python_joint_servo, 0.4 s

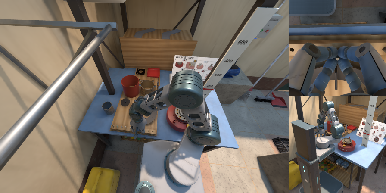R joints 29 -108 27 122 0 31 35, 267 243 68, 0 0 -100, 71 70 0, 7, tips 0 -13 158, 13 0 158, 0 13 158, -13 0 158. Torso joints 589. Base. Head 7 53. Camera 14 172 793, 60 7 -79, 12 -99 0
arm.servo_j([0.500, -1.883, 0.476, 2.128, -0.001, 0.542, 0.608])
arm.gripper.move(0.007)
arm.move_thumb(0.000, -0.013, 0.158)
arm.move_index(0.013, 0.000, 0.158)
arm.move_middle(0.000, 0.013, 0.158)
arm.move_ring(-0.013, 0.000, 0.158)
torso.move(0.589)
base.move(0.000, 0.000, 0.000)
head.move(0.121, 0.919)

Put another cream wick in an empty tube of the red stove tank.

arm.servo_j([0.502, -1.884, 0.429, 2.132, -0.001, 0.585, 0.618])
arm.gripper.move(0.000)
arm.move_thumb(0.000, -0.007, 0.156)
arm.move_index(0.005, 0.000, 0.154)
arm.move_middle(0.000, 0.004, 0.154)
arm.move_ring(-0.004, 0.000, 0.154)
